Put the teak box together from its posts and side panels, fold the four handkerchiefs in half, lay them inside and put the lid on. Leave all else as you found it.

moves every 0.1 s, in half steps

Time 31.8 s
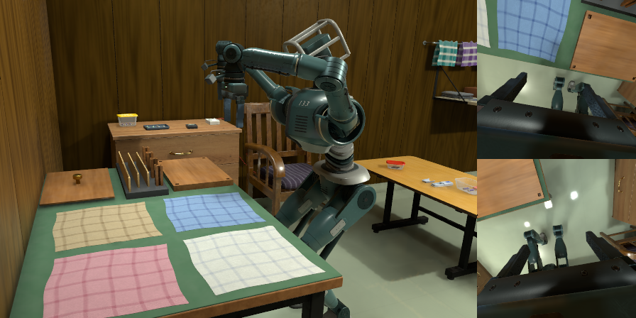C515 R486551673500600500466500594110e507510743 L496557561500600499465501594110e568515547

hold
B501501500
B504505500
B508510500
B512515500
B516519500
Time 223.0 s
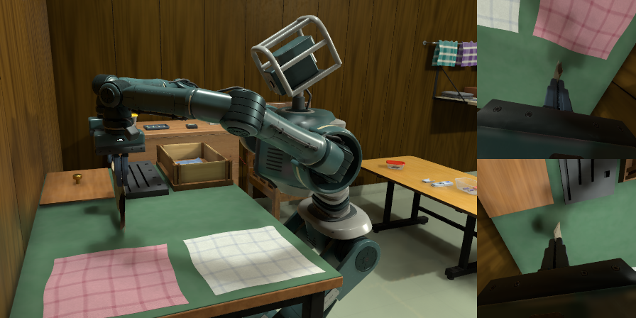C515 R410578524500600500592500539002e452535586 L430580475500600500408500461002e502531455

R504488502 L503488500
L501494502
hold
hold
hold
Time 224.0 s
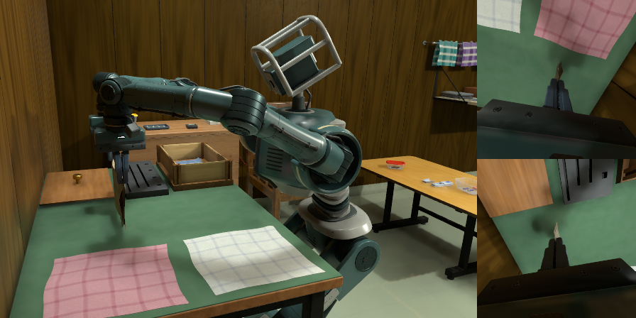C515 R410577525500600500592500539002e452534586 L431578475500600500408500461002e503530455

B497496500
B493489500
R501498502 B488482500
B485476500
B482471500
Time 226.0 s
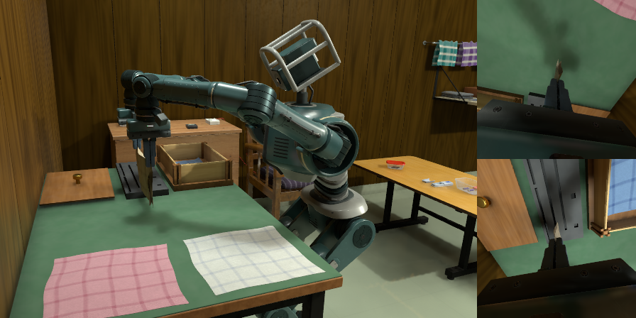C515 R419577561500600500592500540002e461534622 L440578511500600500408500461002e511530491

R514486504 L513486503
R519482505 L518482503
R528476506500502500500 L528476506500502500500
R532472508 L533470506
R538466508500502500500 L538464508
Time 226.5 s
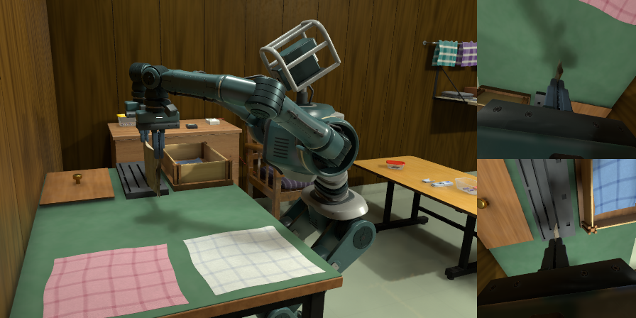C515 R426571563499600500592500539002e462530627 L446572512500600500408499461002e516526489

R540464508 L539464510502502499500
R543462509499502498500 L540462508
R542462510 L540462508500502500500
R540464514 L540464511
R537468517502502499500 L537468517
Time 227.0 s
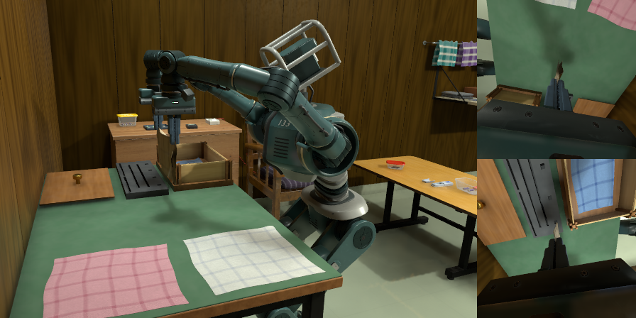C515 R437561566500600500593500537002e465524633 L457562515499600500407500463002e524521485

R527480530 L525478528
R517490543 L517490543
R509498552 L509498552499502498500e493484523
R507498556 L507498556e491484528
R507500556 L505500557e490490526
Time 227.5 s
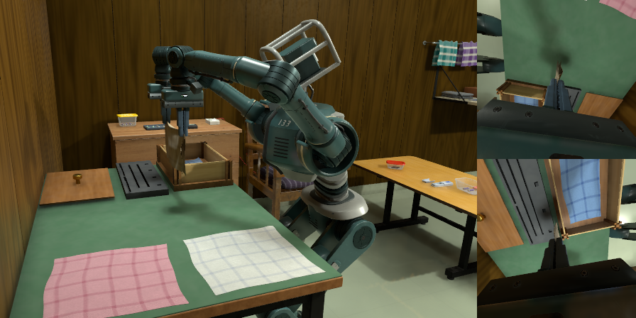C515 R441559578500600500593500537002e466523645 L460560528500600500407500463002e524517489

R505500557 L505500557e489492527
R505500557e513502557 L505500557e489490527
R507500556e514502553 L507500556
R507500556 L506502555
R505500557 L505502557
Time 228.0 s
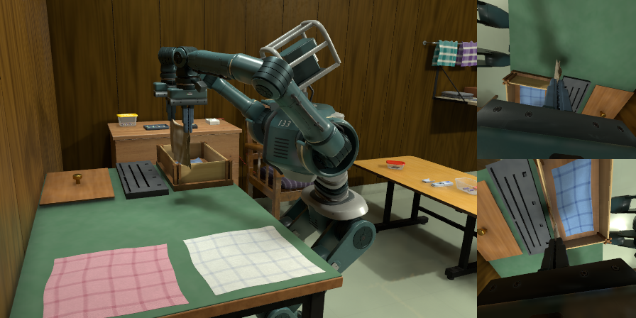C515 R442559594500600500593500537002e469524660 L462560543500600500407500464002e521515497

R501500556 L503500557
R497500557 L498500555
R490498554 L490500554
R483500555 L483500555
R480500555 L479500553
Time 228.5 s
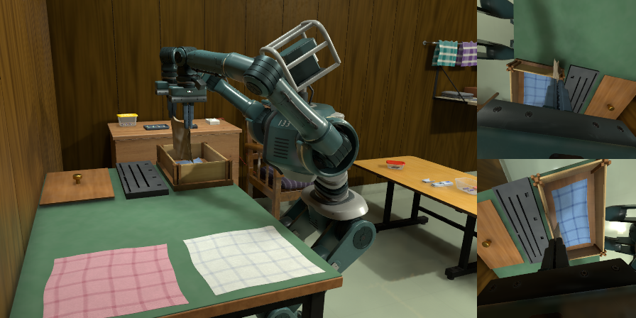C515 R440559609500600500593500537002e471528671 L459560558500600500407500464002e515515508

R480500555 L479500553
R480500552e514508530 L480500552e483502552
R480500552e518500529 L480502552e483504555
R479500553e521500526 L480500552e483510555
R480504552e517506525 L480504552e483514555
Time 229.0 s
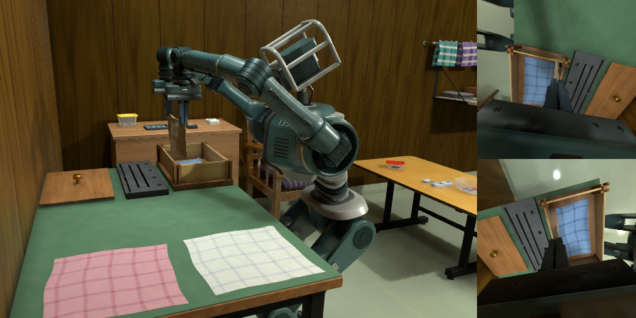C515 R434559623500600500593500537002e475531679 L454560573500600500407500463002e510516522

R483512542 L483512542
R488524530 L488524530
R494540515 L494540515
R498550507 L498550504
R500552500 L499552498
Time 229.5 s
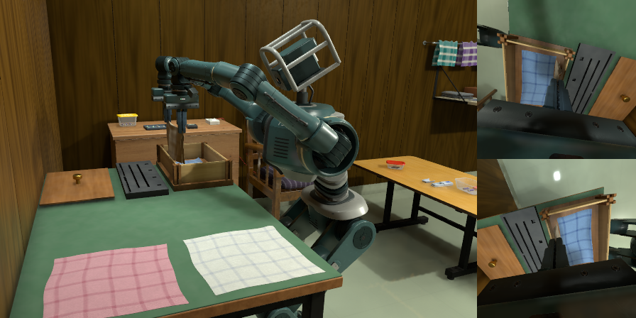C515 R432568629500600500593500537002e477535684 L452569578500600500407500464002e506520528

R500550500 L499548498502500499500
R500538500 L500538500
R500530500 L500530500
R500520500 L502520499
R500512500 L500512500
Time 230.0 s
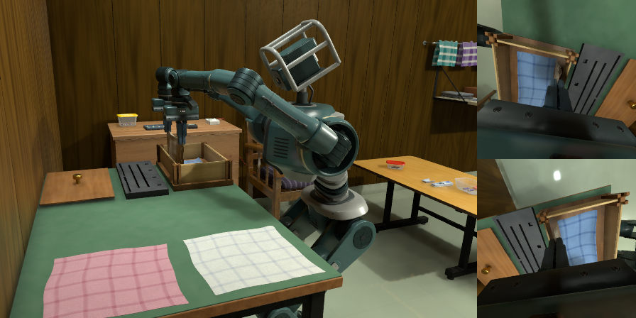C515 R432577629500600500593500537002e476540687 L452578578500600500407500464002e504523525

R500506500
L500502500
hold
hold
hold
hold
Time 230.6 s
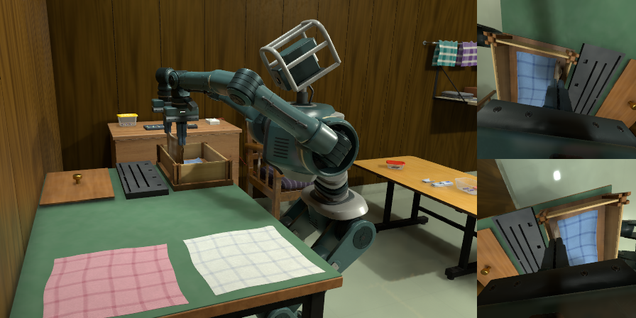C515 R432577629500600500593500537002e476540687 L452578578500600500407500464002e504524525

R500502500 L500502500
R501506502 L500504500
R503510500 L502510499
R503514500 L503514500
R507514502 L508516501
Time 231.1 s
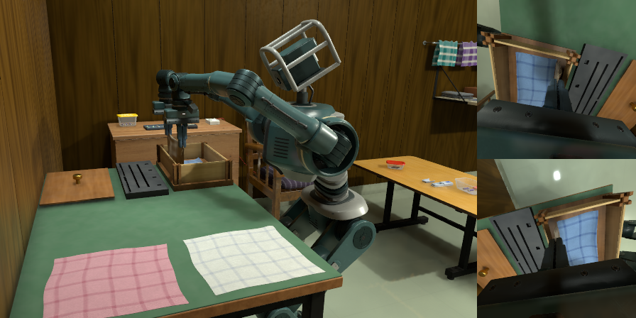C515 R432579629500600500593500537002e476541687 L452580578500600500407500464002e504524524

R512514506 L514514504
R518512506e513506516 L518512506498500501500
R519510508e515502516 L519510508
R522508508 L521510506
R521510506 L521510506e507490499
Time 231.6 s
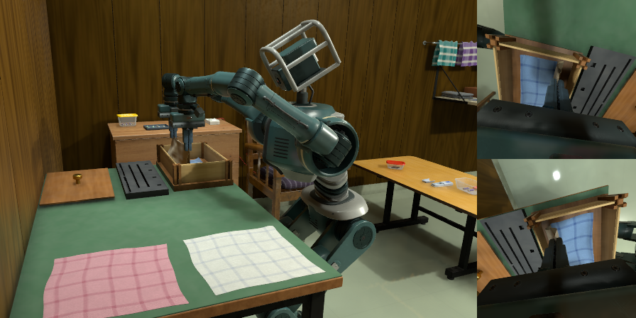C515 R437583631500600500593500537002e479543691 L457584580499600500407499464002e505523523

R519512508498500501500 L519512508
R516514507 L518514506
R516514507498500501500 L518514506498498501500
R518516506498500501500 L517514505498500504500
R518514506500500503500 L516514507
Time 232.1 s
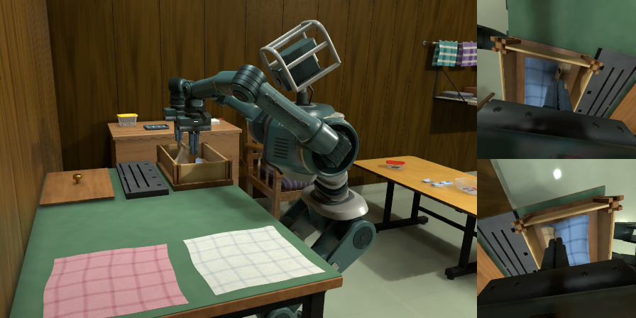C515 R442587633498600499593502537002e482547695 L462587582498600499407497464002e506521523

R515514506500500503500 L515516506500500503500
R515516506500500503500 L517516505
R518516506498500501500 L517514505498500501500
R518514506500500503500 L516514507497500503500
R516514507500500503500 L518516506498500504500
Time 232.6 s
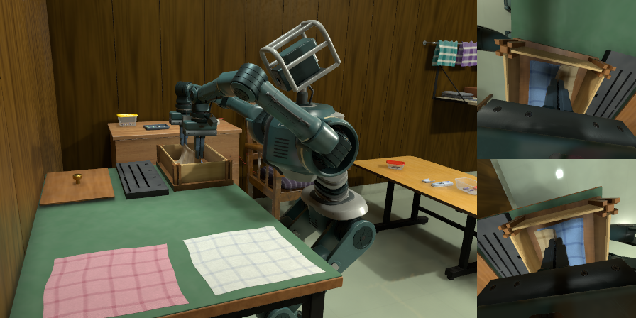C515 R447591634495600498593505537002e486551699 L466592584495600498407495463002e507520523

R516514507498500504500 L518516506
R515516506 L515516506500500503500
R515516506 L515516506
R515518506498500501500 L515516506497500503500
R515518506498500504500 L514518504498500504500
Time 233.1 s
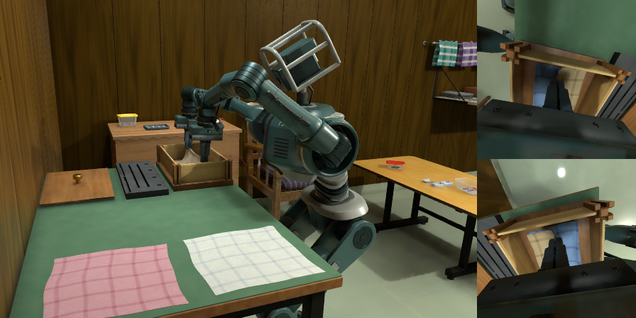C515 R451595636493600497593508536002e489555702 L470596586492600497407492464002e508519524

R515516506 L515518506
R515516506500500503500 L514518504500500503500
R515518506500500503500 L514518504
R515518506498500504500 L515518506497500503500
R514518504 L515518506498500504500
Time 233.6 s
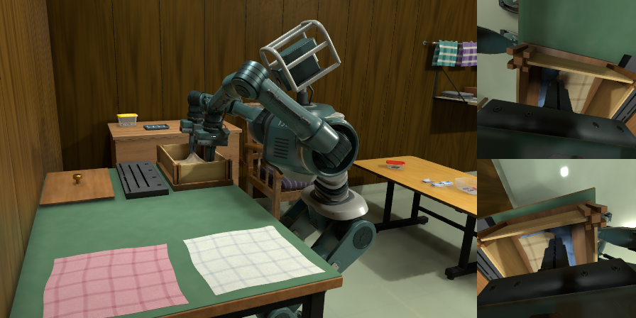C515 R454599637490599496592511536002e494560705 L474600587490599496407490464002e508518526

R512518506500500503500 L514518504498500504500
R514516504500500503500 L514516504
R514516504 L514514504498500501500
R512514506498500501500 L511514504500500503500
R508510504498500501500 L507510502
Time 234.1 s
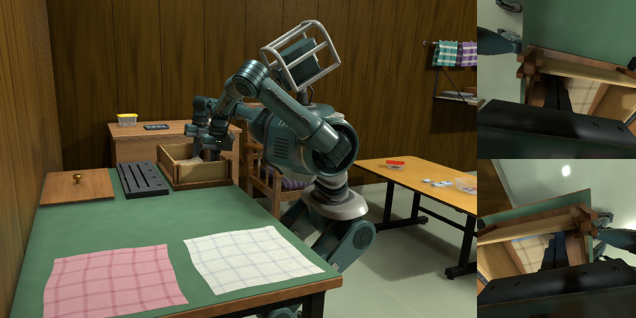C515 R458604639488599495592513536002e498564707 L478605588487599495408486464002e509518528

R504504502 L504506502498500501500
R501502502
hold
hold
hold
R500500500500500500516 L500500500500500500516
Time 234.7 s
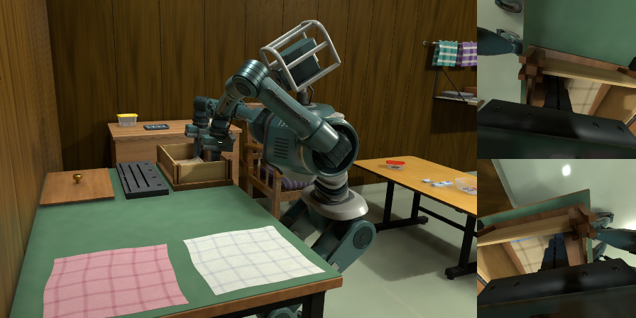C515 R458605639488599495592514536002e498565708 L478606588487599495408486464002e509518529

hold
hold
hold
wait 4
R500494500 L500494500
R499486498501502502503 L500486500500500500503
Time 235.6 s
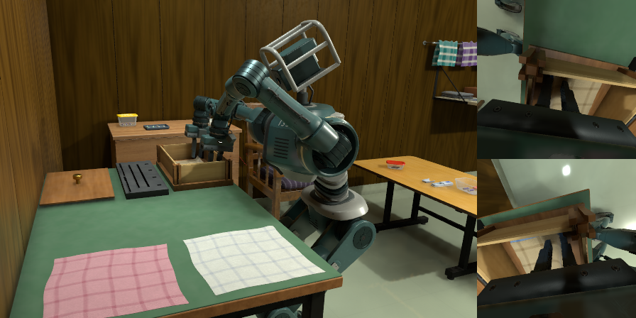C515 R458604639488599495592513536018e498565708 L478605588487599494408486464018e509518529

R497474500 L500474500502500499500
R496464498500500500500 L499464498e511486491
R496454498500500497500 L499456498502500496500e511486488
R497450500502500493500 L499450498502500493500
R499448498504500492500 L497446500504500492500
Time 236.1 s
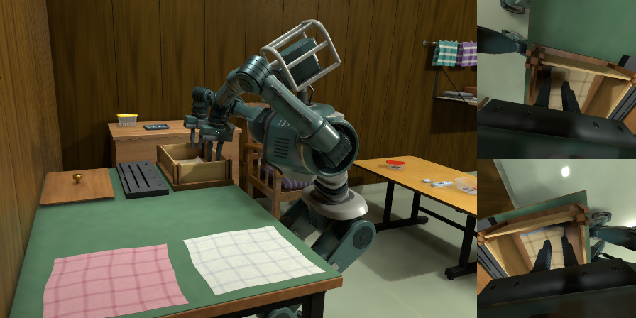C515 R458594639489599496593512536021e495561706 L478595588490599496408489463021e511515526

R499446498504500492503 L497446500504500492503
R497448497504500492500 L497450497504500492500
R497454493502500493503e483460483 L498454491502500493504
R497470477501500494500e481460480 L500468477501500494500
R499482460502500496503 L500482462
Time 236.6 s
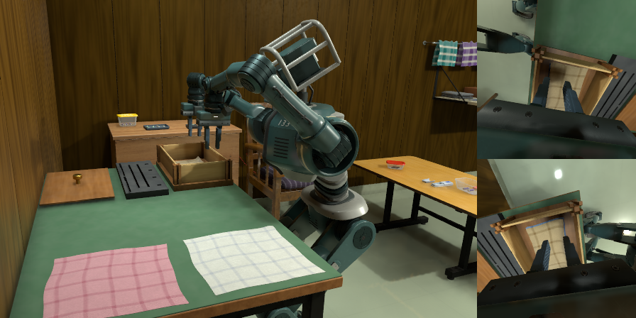C515 R457582637495600498593505536027e490551702 L477583587496600499407496463027e512514521

R498492450 L498492450502500499500
R497494446500500500503 L497494446502500499505
R497494446499500498500 L497494446
R497494446 L498496447500500497503
R497494446 L498496447e518498459
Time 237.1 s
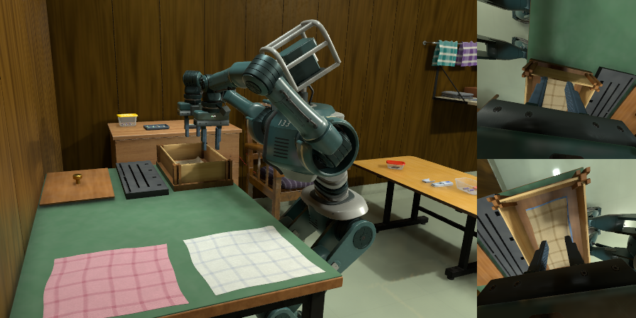C515 R457579622498600499593502536033e481541692 L477581572498600500407498463035e515514508

R498494447500500500505 L498494447500500500503
R498494447e479464458 L500492449500500500500
R498496447502500499503 L497494446500500497503
R498494447 L497496446
R497494446499500498500 L498496447
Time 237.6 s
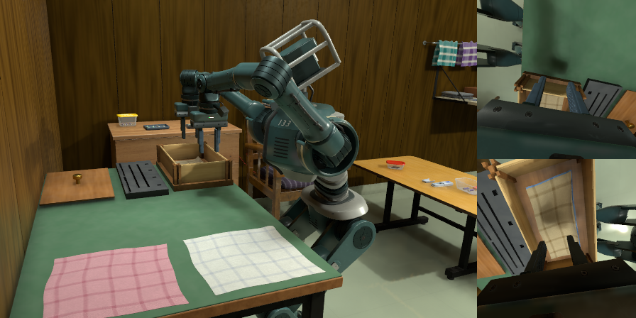C515 R456578608499600500593501536041e475533680 L476579557499600500407499463041e521515497

R497494451 L499494452
R499496460499500498503 L500494459500500500503
R500498472 L500498472
R499498483 L499500483
L499498493499500498500
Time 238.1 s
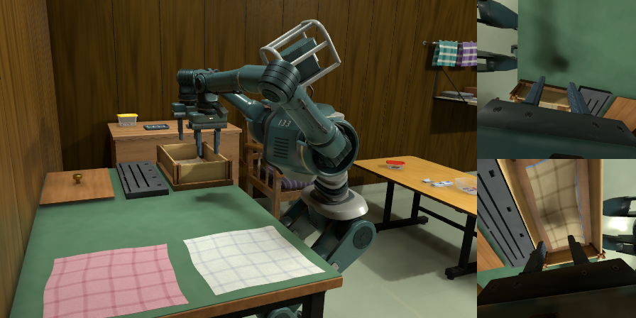C515 R456577598500600500593500536044e471529672 L476578548499600501407500463044e524517490

R499500498 L499498498
R500500500
hold
hold
B500503500
B500507500
